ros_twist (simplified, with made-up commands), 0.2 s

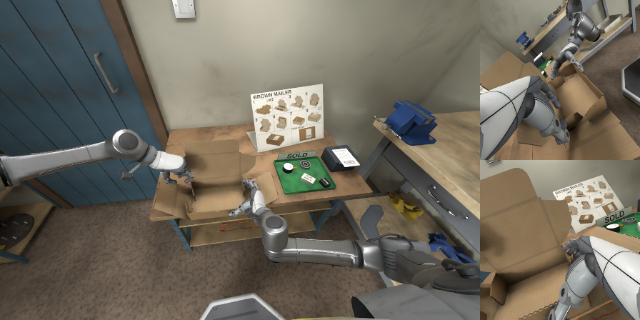R 520 -65 57, 49 66 -56, 83 -55 8, 104, tips 7 -22 126, 25 127 126, 6 126 127, -11 126 123. L 569 138 134, 7 -4 -100, 2 100 -4, 14, tips 16 -29 122, 18 -72 124, 7 -47 80, -11 -44 71. Base. Head -9 46. Camera 132 -13 672, 69 -11 -72, -16 -99 0

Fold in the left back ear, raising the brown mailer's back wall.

right_twist: {linear: {x: -0.001, y: 0.002, z: 0.001}, angular: {x: 0.00, y: 0.00, z: 0.00}}
right_gripper: {position: 0.103}
right_thumb: {thumb_x: 0.000, thumb_y: 0.000, thumb_z: 0.000}
right_index: {index_x: 0.000, index_y: 0.000, index_z: 0.000}
right_middle: {middle_x: 0.000, middle_y: 0.000, middle_z: 0.000}
right_ring: {ring_x: 0.000, ring_y: 0.000, ring_z: 0.000}
left_twist: {linear: {x: -0.048, y: 0.130, z: 0.147}, angular: {x: -0.20, y: 0.24, z: 0.00}}
left_gripper: {position: 0.014}
left_thumb: {thumb_x: 0.000, thumb_y: 0.000, thumb_z: 0.000}
left_index: {index_x: 0.000, index_y: 0.000, index_z: 0.000}
left_middle: {middle_x: 0.000, middle_y: 0.000, middle_z: 0.000}
left_ring: {ring_x: 0.000, ring_y: 0.000, ring_z: 0.000}
cmd_vel: {linear: {x: 0.000, y: 0.000}, angular: {z: 0.00}}
head: {pan: 0.00, tilt: 0.00}
